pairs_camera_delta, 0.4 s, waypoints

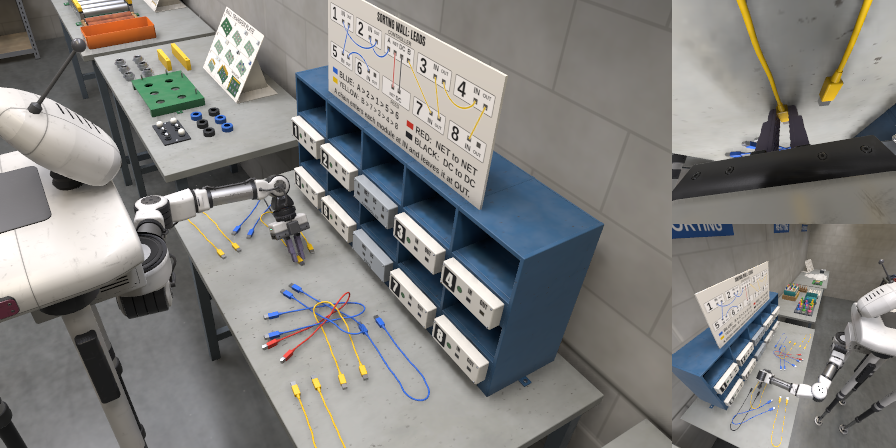R -115 99 1742, 27 94 19, 85 -32 41, 14. Base. Camera 1173, 0 -78 -62

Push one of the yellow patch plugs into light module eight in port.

position x=-2 y=-82 z=-113 rotation rx=+0.6 ry=-9.8 rz=-7.7 grip=-14 | base forward=+0 left=+0 turn_left=+0.0
